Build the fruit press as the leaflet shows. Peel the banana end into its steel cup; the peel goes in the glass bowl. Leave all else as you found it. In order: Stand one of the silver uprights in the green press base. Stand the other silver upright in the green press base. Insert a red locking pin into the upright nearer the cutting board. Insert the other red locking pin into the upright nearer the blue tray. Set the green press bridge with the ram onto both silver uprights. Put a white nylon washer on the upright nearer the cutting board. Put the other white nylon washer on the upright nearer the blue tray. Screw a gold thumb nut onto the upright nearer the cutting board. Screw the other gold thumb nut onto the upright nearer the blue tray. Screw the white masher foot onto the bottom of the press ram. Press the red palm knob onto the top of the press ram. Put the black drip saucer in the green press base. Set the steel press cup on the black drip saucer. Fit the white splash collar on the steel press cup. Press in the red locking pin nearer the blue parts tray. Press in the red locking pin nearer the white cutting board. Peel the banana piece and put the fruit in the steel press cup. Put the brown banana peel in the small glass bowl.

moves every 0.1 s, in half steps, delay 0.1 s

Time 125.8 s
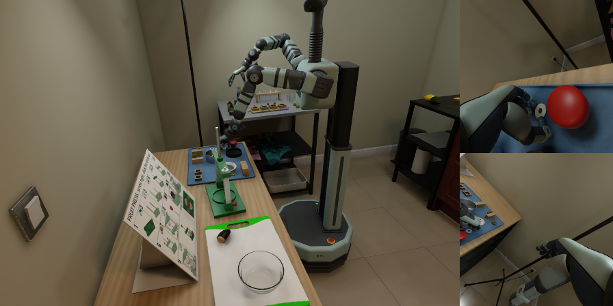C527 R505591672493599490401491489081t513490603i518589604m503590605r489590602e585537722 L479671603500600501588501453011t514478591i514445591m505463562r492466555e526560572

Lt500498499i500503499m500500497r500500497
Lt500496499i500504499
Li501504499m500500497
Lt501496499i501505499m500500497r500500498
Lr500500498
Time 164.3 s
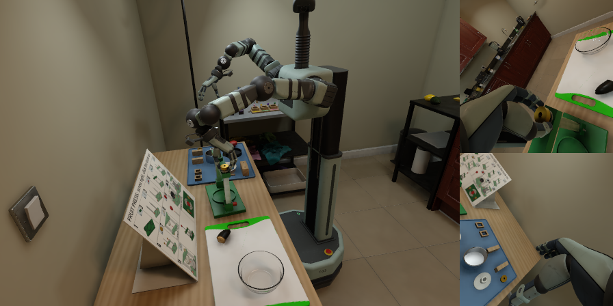C527 R465591604496599488409491459081t513490603i518589604m503590605r489590602e526537678 L486620461499600498402500518029t512484605i521441606m505443606r492464547e525557488

L506500501502398502500t500504500m500491500r500501504
L506500501502394502500t501500500m500497500r500501505
L504498501502392502500r500501504
L504498501502392502500m500502500r500501504
L504498501502392500500t500499500
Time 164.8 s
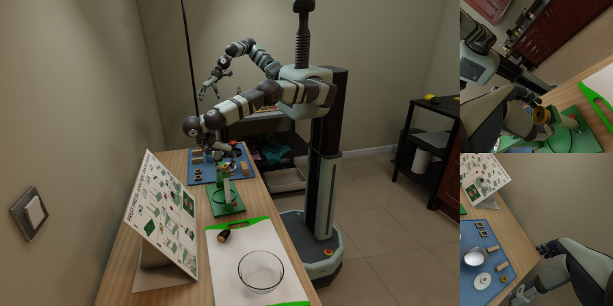C527 R465591604496599488409492459081t513490603i518589604m503590605r489590602e526537678 L486620460500600499426499433041t513488605i521434606m505433606r492466554e532557477

L504498501502394500500
L504498501502394502500
L504498503502394502500
L502498502502394502500
L502498500500392502500
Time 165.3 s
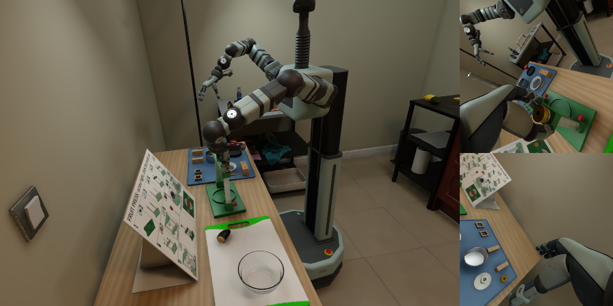C527 R465591604496599488409492459081t513490603i518589604m503590605r489590602e526537678 L487620461500600500514500401040t513487605i521434606m505434606r492467555e552545464

L502498500500394502500
L502498500502394502500e589494463
L500498500502394500500
L500500500500394500500
L500498502500394500500
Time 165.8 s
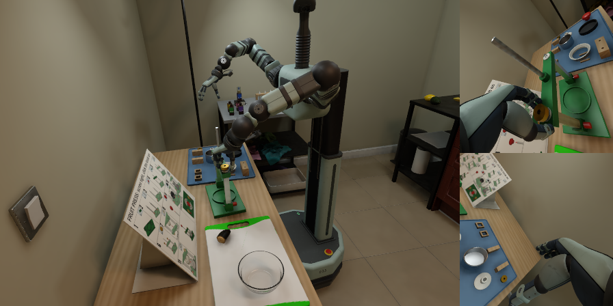C527 R465591604496599488409491459081t513490603i518589604m503590605r489590602e526537677 L487620460500600500589500454040t513487605i521434606m505434606r492467555e573542457

L500498502500392500500
L500500500500392500500e477478519
L500500500500396502500
L500498500500432502500
L500496502500470502500
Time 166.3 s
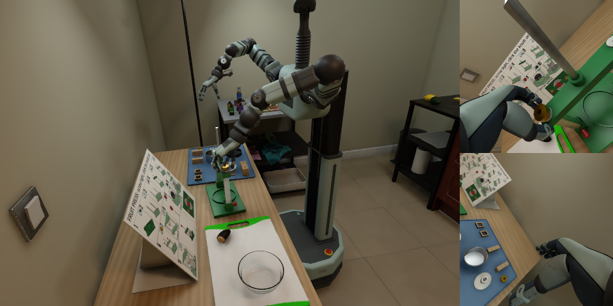C527 R465591604496599488409492459081t513490603i518589604m503590605r489590602e526537677 L486620460500600499589500546040t513487605i521434606m505434606r492467555e569536461

hold
hold
hold
hold
L502500502500502500500t500497500i499505500m500504500
